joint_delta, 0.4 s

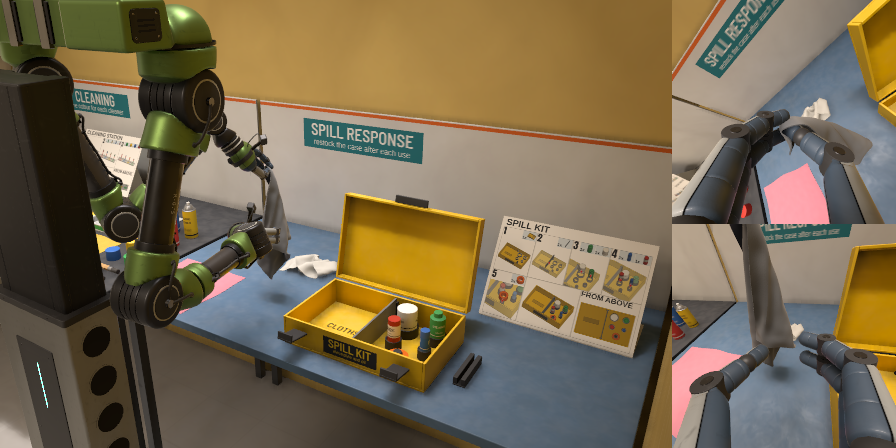R joints -5 -30 123 68 -54 28, 458 -83 1100, 91 23 -34, 25 -97 1, 33, tips 0 -26 145, 12 25 147, -12 24 146. L joints -27 13 124 12 -103 63, 581 1 1241, 84 1 -54, -40 -67 -63, 0, tips 0 5 145, 12 -3 147, -12 -2 147. Torso joints 797. Base. Camera -700 -1067 1736, 78 50 -38, 54 -84 -1

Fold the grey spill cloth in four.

R500500500500500500501t500500500i500500500m500501500 L508541477545503712500t500480489i500517491m500518491 B500500500
